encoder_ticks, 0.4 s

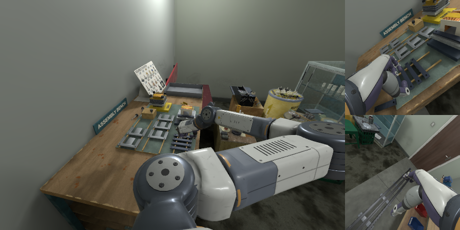R joints 96 15 -73 84 -121 94 -117, 625 1 275, 0 0 -100, 100 0 0, 96, tips 15 -12 123, 21 106 124, 4 106 125, -13 107 122, -28 104 102. L joints 94 4 104 114 -110 -38 49, 201 650 75, 4 18 -98, 88 -48 -5, 19, tips 16 -22 107, 17 -67 107, 6 -44 74, -10 -40 66, -21 -39 59. Torso joints 672. Base. Head 83 31. Camera 61 89 556, 10 85 -52, 99 -12 0
3142,2214,1219,2999,676,3121,720,96,15,-12,123,21,106,124,4,106,125,-13,107,122,-28,104,102,3114,2098,3230,3345,800,1610,2603,19,16,-22,107,17,-67,107,6,-44,74,-10,-40,66,-21,-39,59,672,0,0,2048,2993,2406

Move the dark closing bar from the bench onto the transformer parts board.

3142,2213,1219,3000,676,3121,721,96,15,-12,123,21,106,124,4,106,125,-13,107,122,-28,104,102,3195,2020,3370,3508,849,1754,2544,16,17,-26,106,17,-68,107,6,-43,74,-10,-41,66,-21,-39,59,672,0,0,2048,2993,2406
